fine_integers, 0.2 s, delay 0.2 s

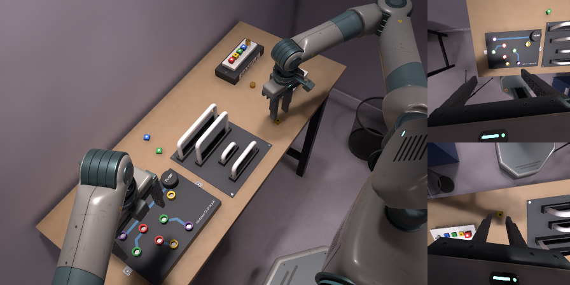R 443 -354 51, 0 0 -100, 36 93 0, 41. L 511 237 265, 0 0 -100, 0 -100 0, 128. Base. Camera 179 386 1065, 32 -44 -84, -85 -52 -6
44286,-35432,5086,5695,30888,-56,4089,51124,23727,26522,-31410,-15,34,12800,0,0,0

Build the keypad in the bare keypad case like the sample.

44074,-34919,4281,5322,30962,-14,4089,51117,23720,26516,-31422,-15,30,12800,1,10,2
